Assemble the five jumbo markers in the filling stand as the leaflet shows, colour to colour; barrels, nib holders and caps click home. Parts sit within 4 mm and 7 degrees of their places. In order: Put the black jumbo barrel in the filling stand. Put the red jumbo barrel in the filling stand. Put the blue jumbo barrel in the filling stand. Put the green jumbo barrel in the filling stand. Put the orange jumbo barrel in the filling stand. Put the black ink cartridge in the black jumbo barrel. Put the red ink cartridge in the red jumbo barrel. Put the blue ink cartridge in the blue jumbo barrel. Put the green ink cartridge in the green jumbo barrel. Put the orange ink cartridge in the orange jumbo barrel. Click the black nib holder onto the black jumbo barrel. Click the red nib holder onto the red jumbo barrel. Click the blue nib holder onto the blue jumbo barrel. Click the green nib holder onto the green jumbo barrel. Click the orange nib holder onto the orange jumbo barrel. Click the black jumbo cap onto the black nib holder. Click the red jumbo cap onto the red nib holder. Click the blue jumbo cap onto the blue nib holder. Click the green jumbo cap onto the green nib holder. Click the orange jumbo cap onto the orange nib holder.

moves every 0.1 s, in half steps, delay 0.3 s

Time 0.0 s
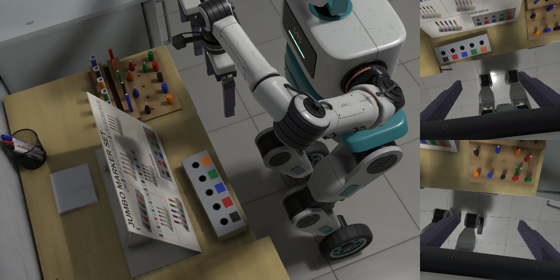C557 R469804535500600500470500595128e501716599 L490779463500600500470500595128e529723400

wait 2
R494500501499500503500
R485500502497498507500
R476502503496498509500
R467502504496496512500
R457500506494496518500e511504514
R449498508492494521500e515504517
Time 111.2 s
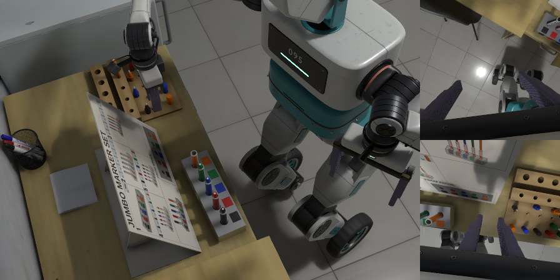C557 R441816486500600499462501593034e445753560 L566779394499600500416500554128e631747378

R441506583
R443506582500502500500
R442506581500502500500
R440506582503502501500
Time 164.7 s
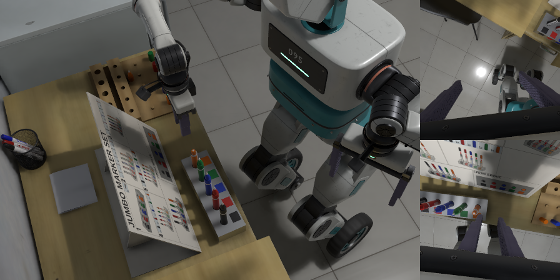C557 R461810464500600499461501592034e442748540 L566779394499600500416499554128e631747377

R450516587
R450518587
R449522585501502502500
R448526584
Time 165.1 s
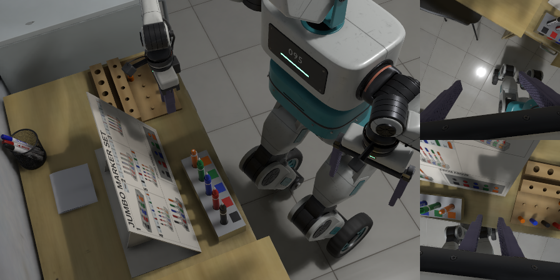C557 R450813484500600499462501593034e445753562 L566779394499600500416499554128e631747377

R447528582
R446532580503502501500
R447536577
R447538577
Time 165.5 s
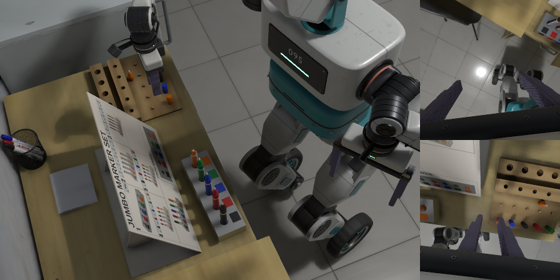C557 R440817501500600499463501593034e451758576 L566779394499600500416499554128e631747378

R445538578
R447538575500502500500
R452536567
R463532554
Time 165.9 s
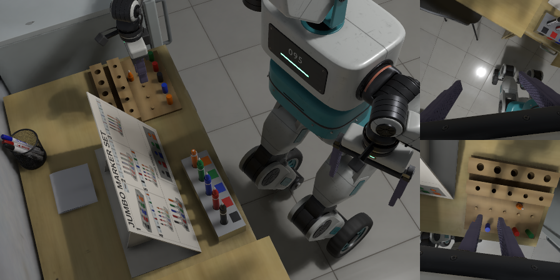C557 R427826521500600500464500593034e461763590 L566779394499600500416499554128e631747377

R474524535
R485516518
hold
hold
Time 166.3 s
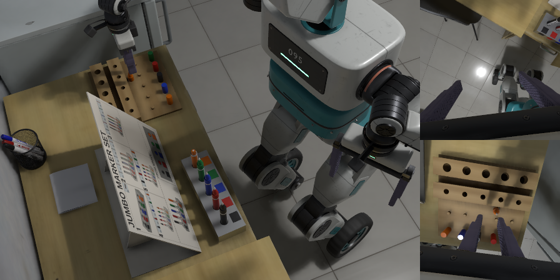C557 R417833535501600500465501594034e464765594 L566779394500600500416500554128e631747377

hold
R500500500
hold
R500508500
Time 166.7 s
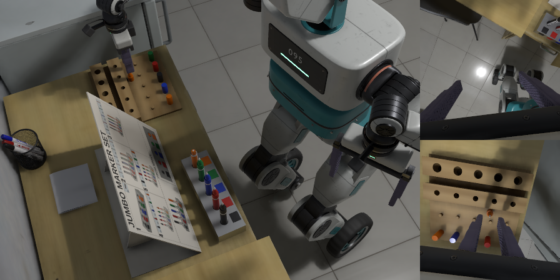C557 R416835536500600500465500594034e465765594 L566779394500600500416500554128e631747377

R502520499
R502534499
R502544499501502502500
R500540500
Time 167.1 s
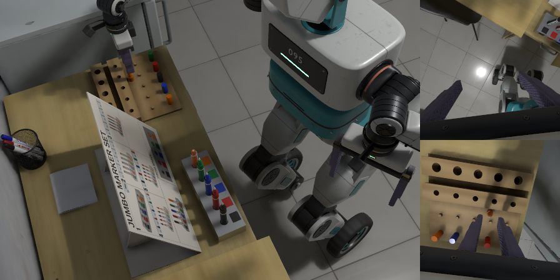C557 R416837536500600500465500594034e465765594 L566779394500600500416500554128e631747377

R500526500500500500500
R500514500
hold
R500500500
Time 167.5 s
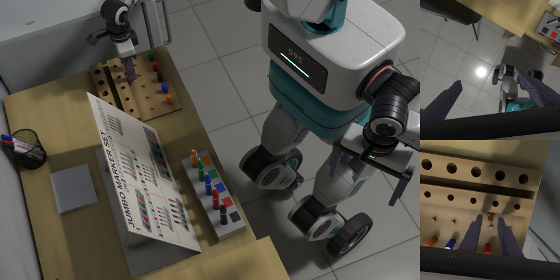C557 R417845536500600500465500594034e464766593 L566779394500600500416500554128e631747377

R500498500500500500466
hold
hold
hold
hold
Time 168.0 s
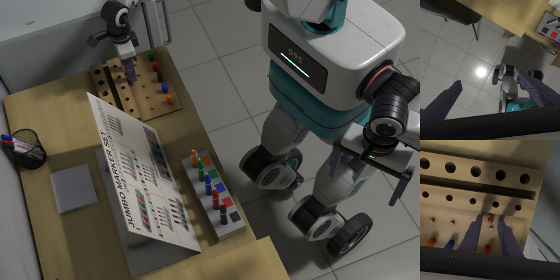C557 R417846536500600500465500594033e464766593 L566779394500600500416500554128e631747377

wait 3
R500488500
R499472498
R503448493
R509428488
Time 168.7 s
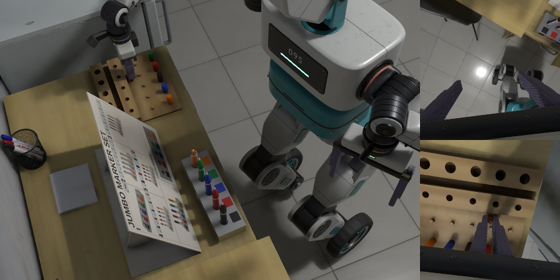C557 R417846536500600500465500594011e464766593 L566779394500600500416500554128e631747377

R521422469
R533428447
R544446431500498500500
R552466421
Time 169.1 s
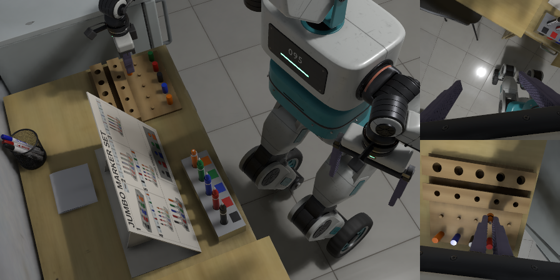C557 R417835535500600500465500594011e464765593 L566779394500600500416500554128e631747377

R555478414499498498500
R554480413499498498500e462484446
R554480413
R555480414500498500500
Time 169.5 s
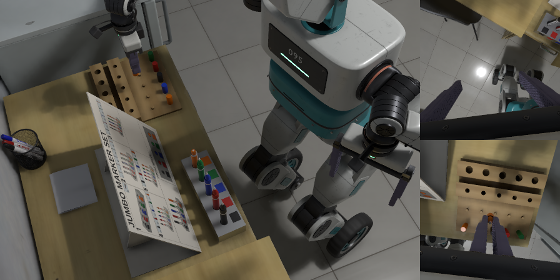C557 R427822520499600500465499594011e459763588 L566779394500600500416500554128e631747377

R555482414
R554480413499498498500
R554480413
R554480413497498499500e479476412
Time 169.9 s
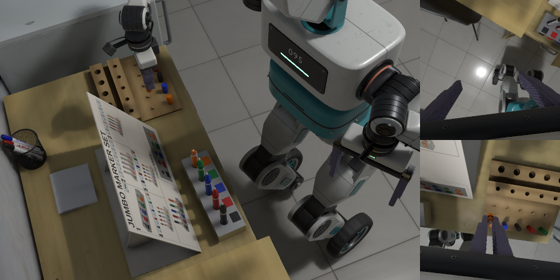C557 R440817498499600501463499593011e448759569 L566779394500600500416500554128e631747377

R555480414
R555480414
R554480413499498498500
R554482415500496500500
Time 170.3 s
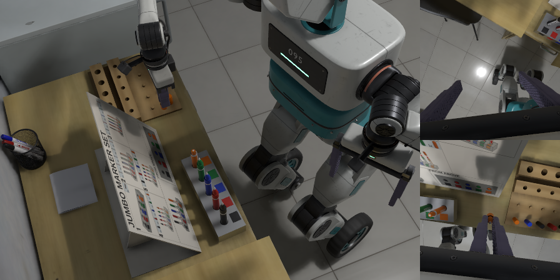C557 R452813479499600501462499592011e442754549 L566779394500600500416500554128e631747377

R551484422
R544488431e513482426
R531494451e512486450
R517500471
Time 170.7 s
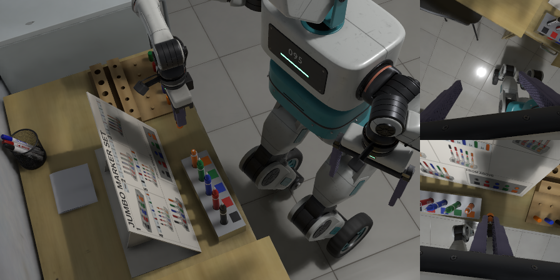C557 R465808460499600501460498592011e443751527 L566779394500600500416500554128e631747377

R509504488
hold
hold
R498500501
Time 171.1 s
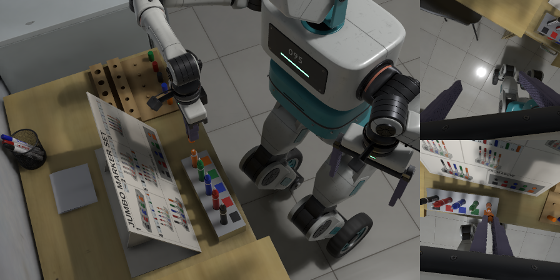C557 R470807450499600501460499592011e444749520 L566779394500600500416500554128e631747377

hold
hold
R498512501
R498526501
R498536501
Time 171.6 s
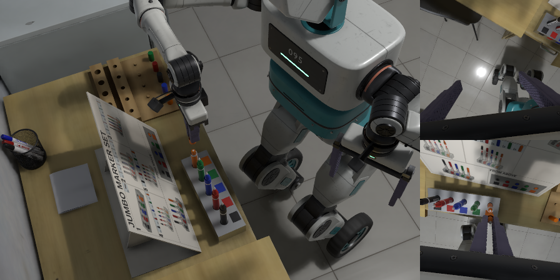C557 R471808450499600501460499592011e444749519 L566779394500600500416500554128e631747377

R498540501
R500534500
R500524500
R500520500
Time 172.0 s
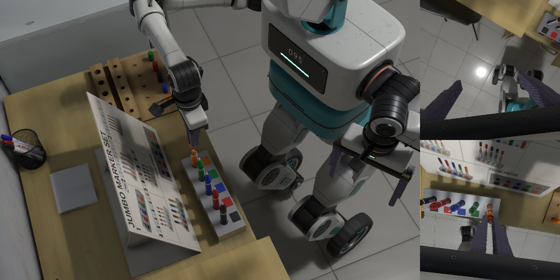C557 R470815450500600501460499592011e444753520 L566779394500600500416500554128e631747377

R500520500
R500522500
R500524500
R498522501
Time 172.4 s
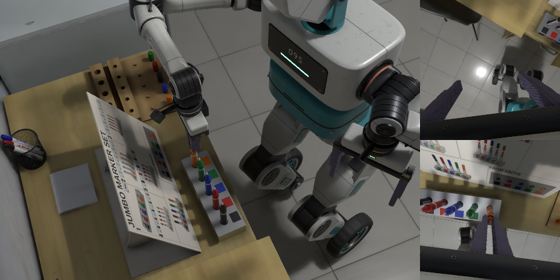C557 R470820450499600501460499592011e443755520 L566779394500600500416500554128e631747377

R497526502
R498528504
hold
hold
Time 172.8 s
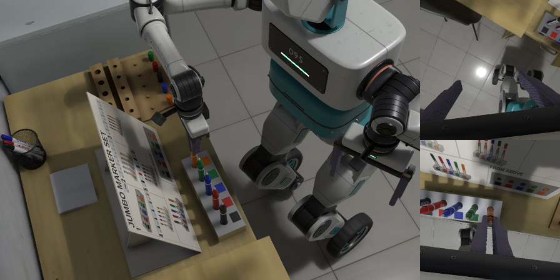C557 R470822450499600500460500592011e443757520 L567779394499600500416500554128e631747377

R499516503
R499506503
R499500503
R501496502
hold
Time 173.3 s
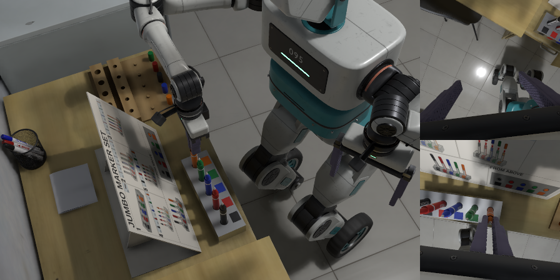C557 R470822450499600500460500592011e443757520 L567779394499600500416500554128e631747377

hold
R500500500500500500500
hold
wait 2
R500500500500500500523
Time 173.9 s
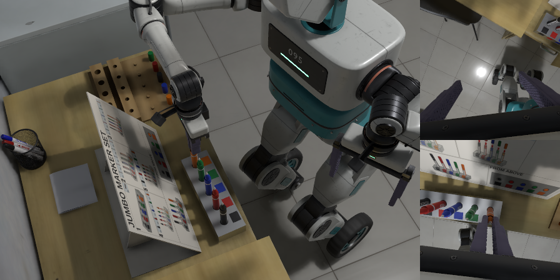C557 R470822450499600500460500592011e443757520 L566779394500600500416500554128e631747378

hold
hold
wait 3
R500494500
R501482502
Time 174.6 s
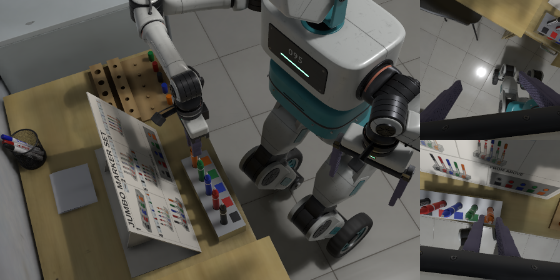C557 R470822450499600500460500592034e443757520 L566779394500600500416500554128e631747377

R498464504502500499500
R495442510
R491438527
R480462559
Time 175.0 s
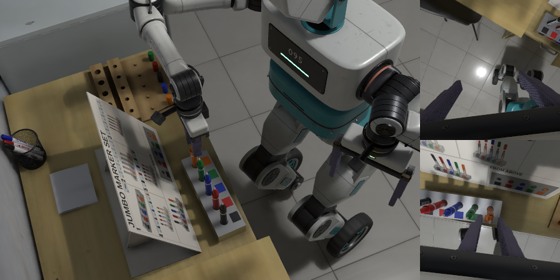C557 R470819450499600500460500592034e443755520 L566779394500600500416500554128e631747377

R470494584
R465518592500502500500
R465532592
R467536591502502499500
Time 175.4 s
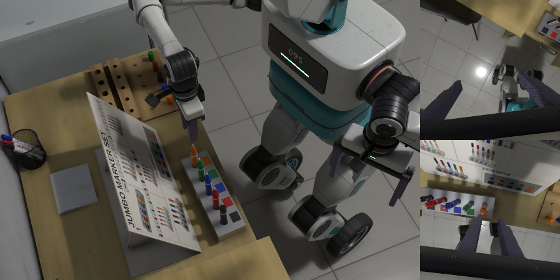C557 R468809457500600500460500592034e443751527 L566779394499600500416499554128e631747377

R467536591502502499500e515520604
R467534591e523516603
R467534591
R466534589503502501500
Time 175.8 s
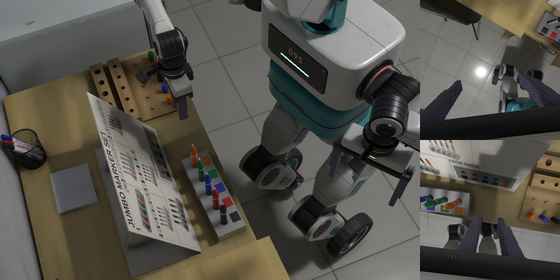C557 R460815478500600500462500592034e442757550 L566779394499600500416499554128e631747377

R467536591502504499500
R467536591
R467534591
R466534589501502502500
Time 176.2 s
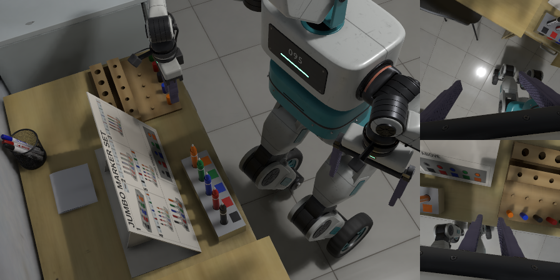C557 R453823498500600500462500593034e449761573 L566779394500600500416500554128e631747378

R466534586
R471532579
R476528564
R484522543
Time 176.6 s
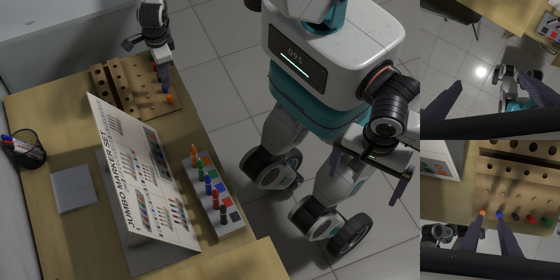C557 R445831518500600500464500593034e462765592 L566779394499600500416499554128e631747378

R493516523
R495508508500502500500
hold
hold
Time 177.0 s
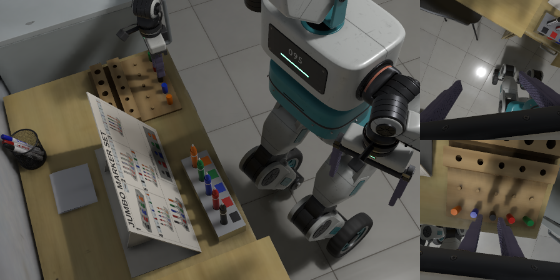C557 R440837533500600500464500593034e473765600 L566779394500600500416500554128e631747378

hold
hold
R502510499
R502522499
R502534499
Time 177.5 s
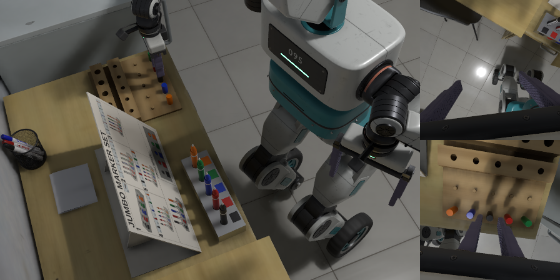C557 R440838534500600500465500594034e473765601 L566779394500600500416500554128e631747378

R500542500
R500536500
R500522500
R500510500
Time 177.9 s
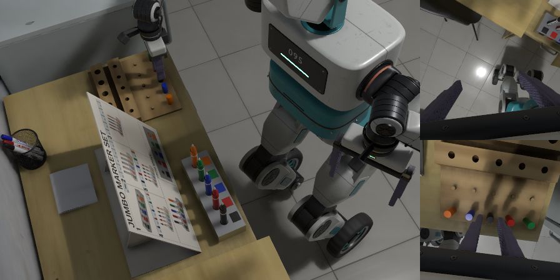C557 R440843534500600500465500594034e473765600 L566779394500600500416500554128e631747377

hold
hold
R500500500500500500466
hold
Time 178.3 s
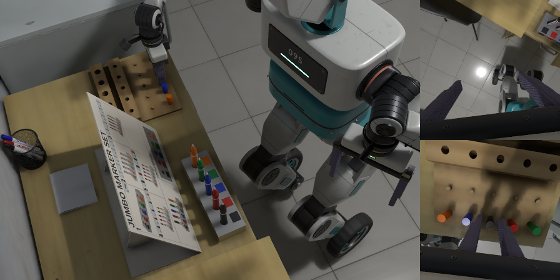C557 R440848534500600500465500594034e472765600 L566779394500600500416500554128e631747378

hold
hold
hold
hold
hold
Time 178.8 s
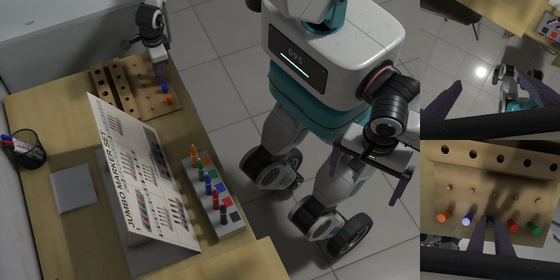C557 R440848534500600500465500594017e472765600 L566779394500600500416500554128e631747378

hold
R500488500
R501472497
R502450485
R505436466
R509434443
R513440422502498499500
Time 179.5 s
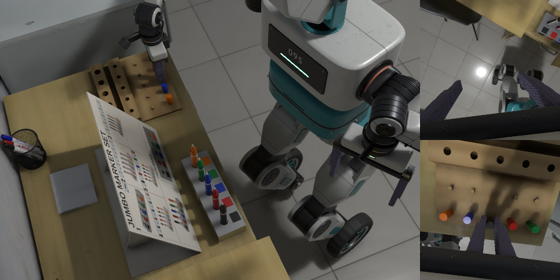C557 R440844533500600500465500594017e472765600 L566779394500600500416500554128e631747377

R514450412e435490432 Le500500500
R516456408
R521458407
R527464406
